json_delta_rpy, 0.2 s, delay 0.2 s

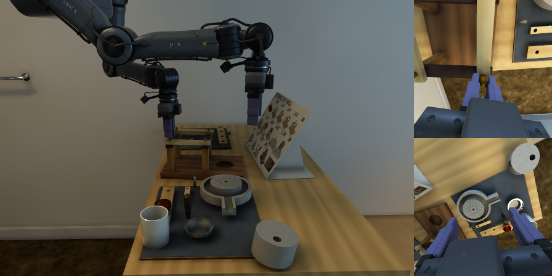R 631 -119 314, 0 0 -100, 0 -100 0, 94. L 297 83 175, 0 0 -100, 0 -100 0, 16. Base. Camera 700 -951 528, -23 92 -32, 97 24 -1

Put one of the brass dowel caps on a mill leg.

{"left": {"position": {"x": 0.0, "y": 0.0, "z": -3.6}, "grip": 0.00}}
